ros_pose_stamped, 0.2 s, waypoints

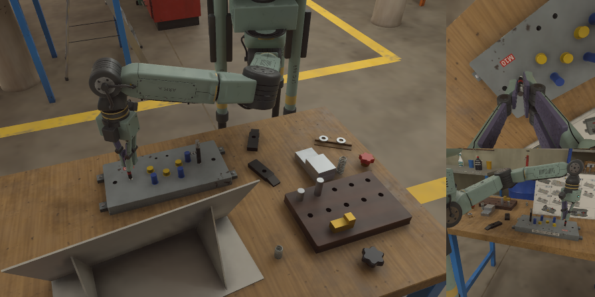R 628 -415 90, 0 0 -100, 35 94 0, 8. Base. Camera 1359 -198 731, -76 3 -65, 6 100 -2
pose: {position: {x: 0.6281, y: -0.4152, z: 0.0901}, orientation: {x: -0.178, y: -0.984, z: 0.002, w: 0.001}}
gripper: {position: 0.0081}
base: {forward: 0.0000, left: 0.0000, turn_left: 0.000}

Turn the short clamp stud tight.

pose: {position: {x: 0.6314, y: -0.4123, z: 0.0901}, orientation: {x: -0.427, y: -0.904, z: 0.001, w: 0.002}}
gripper: {position: 0.0004}
base: {forward: 0.0000, left: 0.0002, turn_left: 0.000}
